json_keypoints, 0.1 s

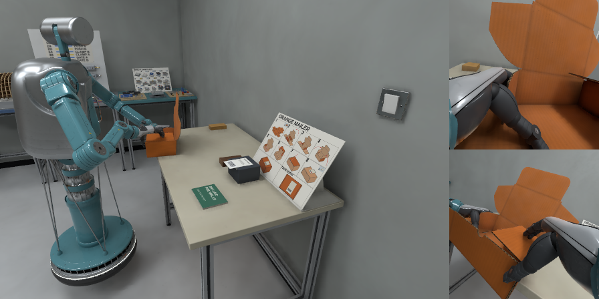R 406 -58 869, 34 43 -84, 89 14 43, 93, tips 16 -9 124, 21 98 125, 4 101 125. L 521 103 809, 16 -86 -48, -95 -1 -31, 96, tips 15 37 105, 22 -89 126, 3 -73 127. Base. Camera 309 -1383 1366, 33 86 -40, 93 -36 1
{"right": {"points": [364.9, -109.4, 969.8, 355.3, -65.6, 844.9, 456.0, -49.7, 894.0], "thumb": [16.5, -8.5, 123.8], "index": [20.7, 98.3, 125.2], "middle": [4.4, 100.9, 124.8]}, "left": {"points": [501.3, 206.7, 865.7, 465.4, 102.5, 790.7, 575.8, 103.4, 826.4], "thumb": [15.5, 37.2, 104.9], "index": [21.7, -88.6, 125.5], "middle": [3.2, -73.0, 126.6]}, "base": [0.0, 0.0, 0.000]}

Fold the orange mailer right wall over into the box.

{"right": {"points": [373.8, -105.5, 971.5, 354.6, -73.7, 844.6, 454.5, -47.0, 884.7], "thumb": [15.2, -6.6, 124.3], "index": [20.7, 97.5, 125.5], "middle": [4.3, 99.1, 125.3]}, "left": {"points": [498.2, 206.9, 859.2, 466.7, 103.8, 783.7, 569.1, 103.4, 819.2], "thumb": [2.7, 35.1, 105.2], "index": [21.9, -86.8, 125.7], "middle": [4.1, -64.3, 124.5]}, "base": [0.1, 0.0, 0.000]}
